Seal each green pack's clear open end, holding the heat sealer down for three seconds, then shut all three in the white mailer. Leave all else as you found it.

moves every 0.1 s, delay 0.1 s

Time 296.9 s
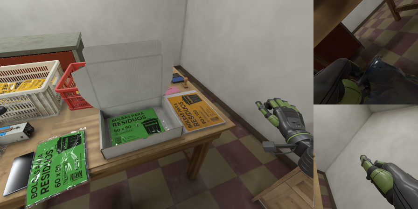C540 R607596342512568572511427567000t564596580i523580605m504584611r487578606l469568591e635568225 L394707256499599517509517402004t514456621i522443624m504433624r488397622l472413610e421606186 E510540

hold
hold
hold
hold
hold
hold
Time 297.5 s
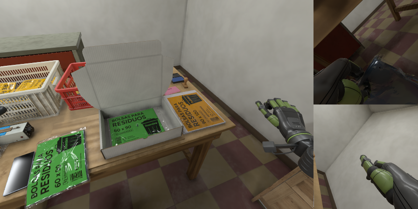C540 R607596342512568572511427567000t564596580i523580605m504584611r487578606l469568591e635568225 L394707256499599517509517402004t514456621i522443624m504433624r488397622l472413610e421606186 E510540

hold
hold
hold
hold
hold
hold
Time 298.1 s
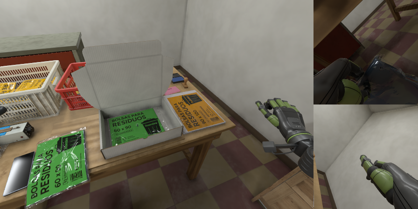C540 R607596342512568572511427567000t564596580i523580605m504584611r487578606l469568591e635568225 L394707256499599517509517402004t514456621i522442624m504433624r488397622l472413610e421606186 E510540

hold
hold
hold
hold
hold
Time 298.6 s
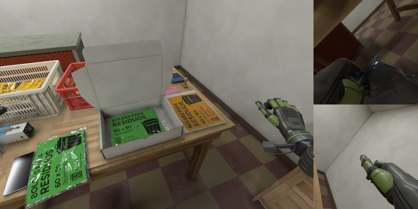C540 R607596342512568572511427567000t564596580i523580605m504584611r487578606l469568591e635568225 L394707256499599517509517402004t514456621i522442624m504433624r488397622l472413610e421606186 E510540

L495493498502498501500
L489486495504496501500
L481477490508493501500
L474469486511490502500
L467460482515486503500
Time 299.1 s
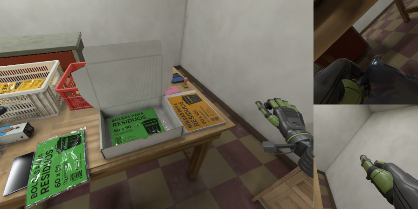C540 R607596342512568572511427567000t564596580i523580605m504584611r487578606l469568591e635568225 L388700253496597525516526405004t514456621i522442624m504433624r488397622l472413610e425605183 E510540

L462453479518485504500
L460448478519485504500
L461447480519486504500e511492492
L466444483520489506500e501486490
L470441486520493509500e498486491
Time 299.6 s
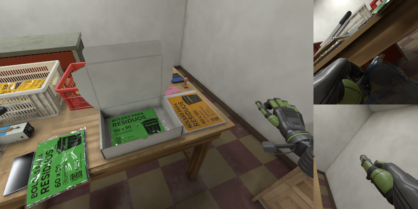C540 R607597342512568572511427567000t564596580i523580605m504584611r487578606l469568591e635568225 L367673243479582553536557426004t514456621i522442624m504433624r488397622l472413610e436602177 E510540

R500500501 L476438490520498512500e498488493
L480435493521501513500e499493496
L484434494520502514500e500498498
L485433494520502514500
L486432493520501513500
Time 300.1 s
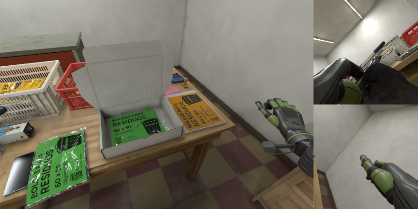C540 R607597342512568572511427567000t564596580i523580605m504584611r487578606l469568591e635568226 L355636239463550578520587454004t515456621i522442624m504433624r488397622l472413610e436596174 E510540

L486433492520501512500
L486433490520500512500e498506504
L487434490520500511500e500515510
L487434490520499510500e497516511
L487435491519499510500e492518514
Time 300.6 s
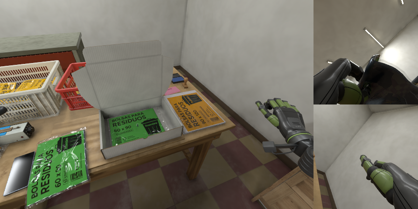C540 R607597342512568572511427567000t564596580i523580605m504584611r487578606l469568591e635568226 L347598234457509590499599489004t515456621i522442624m504433624r488397622l472413610e435598175 E510540

L491439494518502509500e488515513
L497444500517505507500
L507454510514510505500
L517466521510517502500
L529478533506524500500e492507509
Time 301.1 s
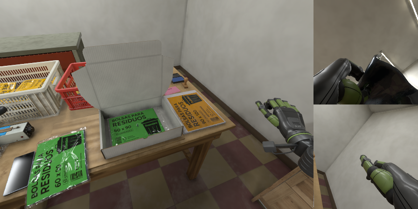C540 R607596342512568572511427567000t564596580i523580605m504584611r487578606l469568591e636568226 L347568234468477592487597520004t515456621i522442624m504433624r488397622l472413610e429603180 E510540

L538487543503529498500e493508510
L543492549501532497500
L545495550500533497500
L546496551499534497500
L547496552499534497500
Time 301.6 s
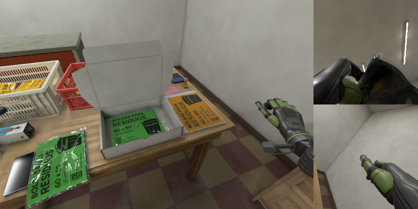C540 R607597342512568572511427567000t564596580i523580605m504584611r487578606l469568591e635568225 L371562258522474594506596526003t515456621i522442624m504433624r488397622l472413610e424605183 E510540

L546496552500533497500
L546495553500534497500
L547495555499534498500
L548496555499534498500
L549496555499534497500
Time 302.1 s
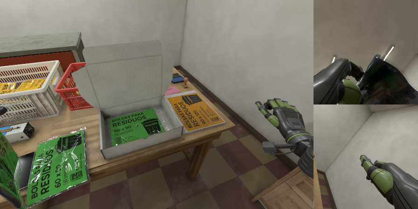C540 R607597342512568572511427567000t564596580i523580605m504584611r487578606l469568591e636568225 L399560285573472563525596514003t515456621i522442624m504433624r488397622l472413610e407606196 E510540

L545496551499531497500
L529497532499519499500
L510498511
hold
L499499499
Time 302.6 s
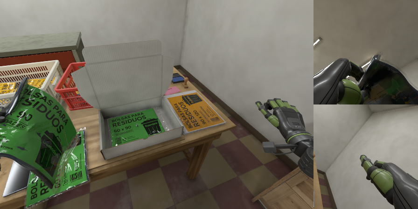C540 R607597342512568572511427567000t564596580i523580605m504584611r487578606l469568591e635568224 L415559300590470532531595502003t515456621i522442624m504433624r488397622l472413610e392607217 E510540

hold
L513499517500509499500
L533498538499521498500
L542498550498524502500
L539498548498520508500
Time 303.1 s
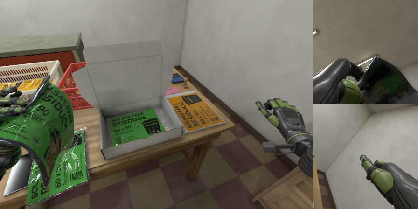C540 R607597342512568572511427567000t564596580i523580605m504584611r487578606l469568591e636568225 L424559310594469515532595495003t515456621i522442624m504433624r488397622l472413610e389607229 E510540

L533499543497512515500
L525500537497504521500
L519502533497497526500
L516502531498493529500
L515503531498492531500
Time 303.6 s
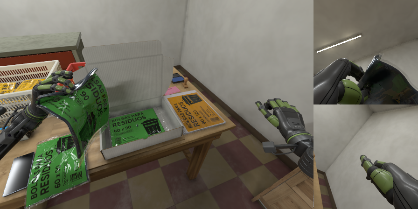C540 R607597342512568572511427567000t564596580i523580605m504584611r487578606l469568591e636568224 L439561331600505503496599487003t515456621i522442624m504433624r488397622l472413610e380593256 E510540

L516503531498491531500
L516503531499491531500e497472520
L516502531499491531500e505487526
L516504530499491530500e509493529
L516507528499492528500
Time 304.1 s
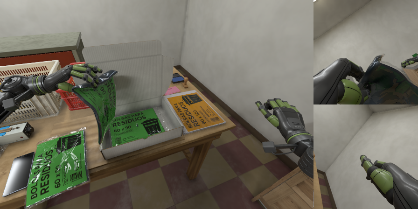C540 R607597342512568572511427567000t564596580i523580605m504584611r487578606l469568591e636568224 L446566348579559515444580479003t515456621i522442624m504433624r488397622l472413610e377576268 E510540

L514514524499493525500
L512521519499494521500
L512531513498496516500
L512538508498498511500
L516542506499499508500
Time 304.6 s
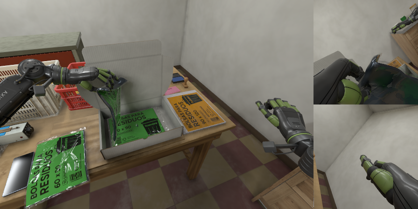C540 R607597342512568572511427567000t564596580i523580605m504584611r487578606l469568591e635568224 L452580359549585518420552470004t515456621i522442624m504433624r488397622l472413610e382574280 E510540

L520542507499500506500
L526541508498500506500
L529540510498500506500
L531536511499500506500
L533533511499500506500
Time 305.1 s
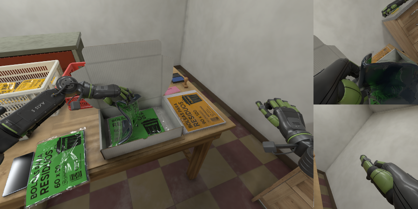C540 R607597342512568572511427567000t564596580i523580605m504584611r487578606l469568591e635568224 L464604364538591514414541468004t514456621i522442624m504433624r488397622l472413610e389581286 E510540

L533529510498500506500
L532525510498500506500
L531523511499499506500
L531520511499499506500
L529517510498500506500
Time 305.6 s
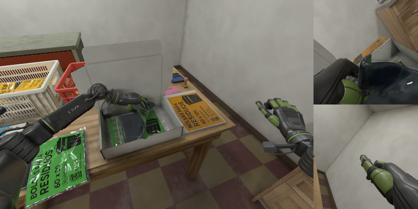C540 R607597342512568572511427567000t564596580i523580605m504584611r487578606l469568591e635568224 L481620370527596511410529467004t514456621i522442624m504432624r488397622l472413610e402586297 E510540

L526515509498500506500
L522512507498500505500
L517510505499500504500
L511506503500500503500
L507504502500500502500
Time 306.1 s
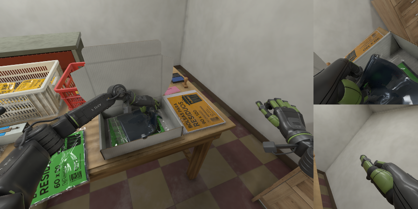C540 R606597342512568572511427567000t564596580i523580605m504584611r487578606l469568591e635568224 L493627374518598507408519466004t515456621i522442624m504432624r488397622l472413610e416587306 E510540

hold
hold
L500499499500500500500
hold
hold
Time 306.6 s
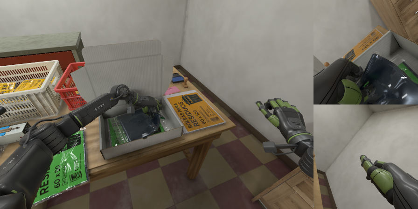C540 R607597342512568572511427567000t564596580i523580605m504584611r487578606l469568591e635568224 L495628375516598507408518466003t515455621i522442624m504433624r488397622l472413610e418587307 E510540

hold
hold
hold
hold
hold
hold
hold
hold
hold
hold
hold
hold
hold
hold
hold
hold
L499499500
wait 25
L497499498
L495499497500502500500
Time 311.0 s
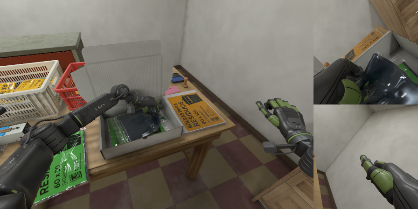C540 R607597342512568572511427567000t564596580i523580605m504584611r487578606l469568591e635568224 L495628375516598507408518466003t515455620i522441625m504433624r488397622l472413610e418587307 E510540

L492498496500503500500
L489498495500504500500
L486499493500506500500i499509497
L485499492500506500500
L486499493500505500500
